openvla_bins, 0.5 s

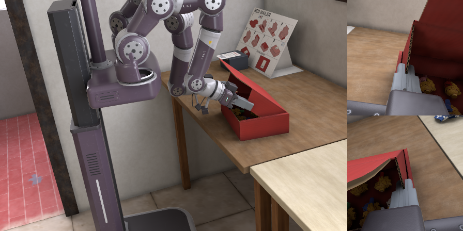R 267 -36 1453, 88 36 31, 14 43 -89, 2. L 231 -123 1673, 99 -4 17, 17 40 -90, 3. Base. Camera 754, -11 -90 -43

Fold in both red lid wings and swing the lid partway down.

128 128 129 129 127 128 98 128 128 128 128 128 128 1 128 128 128
